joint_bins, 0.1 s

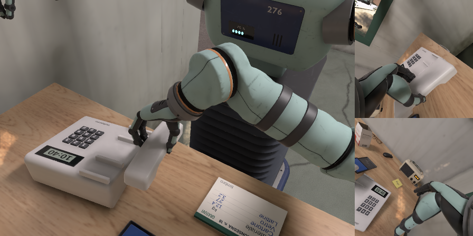R joints 157 102 -111 121 -113 89 -158, 497 -300 315, 0 0 -100, 100 0 0, 81, tips 13 -10 103, 18 89 104, 3 90 105. L joints 80 35 -48 110 92 -89 28, 496 -45 108, 12 2 -99, -21 98 0, 34, tips 12 -14 105, 18 -61 105, 4 -61 105. Torso joints 115. Camera 797 179 513, -64 -38 -67, -53 85 3

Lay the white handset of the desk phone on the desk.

128 128 128 128 128 128 128 255 128 128 128 128 128 128 128 128 128 119 130 129 125 129 133 120 61 128 129 129 128 127 128 128 127 129 128
